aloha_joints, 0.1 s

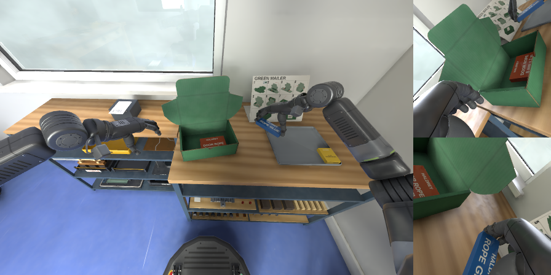R joints 62 48 -39 90 74 -77 -11, 568 -270 111, 0 0 -100, 78 63 0, 96, tips 14 -17 121, 22 111 122, 4 109 125, -13 108 121, -28 100 105. L joints 62 74 -54 126 75 -47 12, 455 216 138, 20 -16 -97, -74 62 -26, 83, tips 15 3 124, 21 -95 125, 4 -96 125, -13 -97 122, -27 -97 106. Torso joints 233. Base. Head 0 42. Camera 124 0 519, 68 0 -74, 0 -100 0
[1.089, 1.295, -0.949, 2.193, 1.313, -0.815, 0.209, 0.87, 0.015, 0.003, 0.124, 0.021, -0.095, 0.125, 0.004, -0.096, 0.125, -0.013, -0.097, 0.122, -0.027, -0.097, 0.106, 1.081, 0.844, -0.676, 1.575, 1.288, -1.337, -0.194, 1.00, 0.014, -0.017, 0.121, 0.022, 0.111, 0.122, 0.004, 0.109, 0.125, -0.013, 0.108, 0.121, -0.028, 0.100, 0.105, 0.233, 0.000, 0.000, 0.000, 0.002, 0.727]

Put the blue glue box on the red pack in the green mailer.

[1.089, 1.295, -0.949, 2.193, 1.313, -0.814, 0.208, 0.87, 0.015, 0.002, 0.124, 0.021, -0.096, 0.125, 0.004, -0.096, 0.125, -0.013, -0.096, 0.122, -0.027, -0.097, 0.106, 1.117, 0.792, -0.688, 1.534, 1.360, -1.383, -0.338, 1.00, 0.013, -0.003, 0.124, 0.021, 0.095, 0.128, 0.004, 0.103, 0.126, -0.012, 0.105, 0.122, -0.028, 0.100, 0.105, 0.233, 0.000, 0.000, 0.000, 0.003, 0.727]
